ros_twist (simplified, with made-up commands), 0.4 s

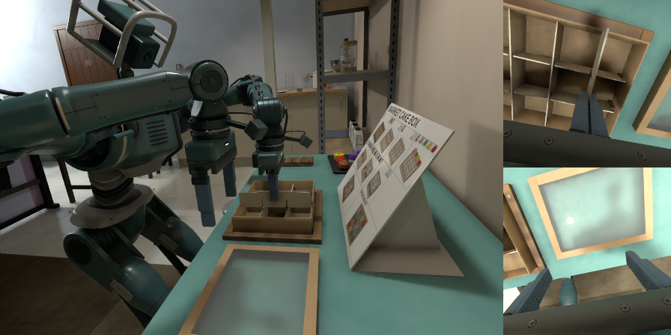R 397 -338 163, 0 0 -100, -1 -100 0, 110. L 452 -111 82, 0 0 -100, 1 -100 0, 1. Base. Camera 579 -797 373, -24 93 -29, 97 22 -9

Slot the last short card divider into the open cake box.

right_twist: {linear: {x: 0.000, y: 0.000, z: 0.000}, angular: {x: 0.00, y: 0.00, z: 0.00}}
right_gripper: {position: 0.110}
left_twist: {linear: {x: 0.001, y: 0.002, z: -0.067}, angular: {x: 0.00, y: 0.00, z: 0.00}}
left_gripper: {position: 0.000}
cmd_vel: {linear: {x: 0.000, y: 0.000}, angular: {z: 0.000}}
